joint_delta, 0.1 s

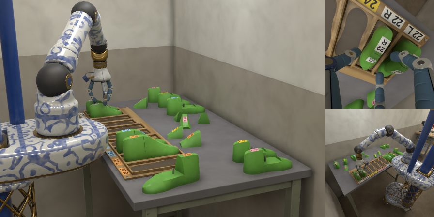R joints -55 51 13 74 -12 55 -21, 324 511 935, 1 2 -100, -1 100 2, 59, tips 0 -49 147, 27 16 146, -27 16 146. Torso joints 589. Base. Camera -112 -1463 1456, 33 90 -27, 94 -35 -2

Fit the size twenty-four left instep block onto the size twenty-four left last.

R510470487527519501552501t500499500i500501500m500501500 B500500500
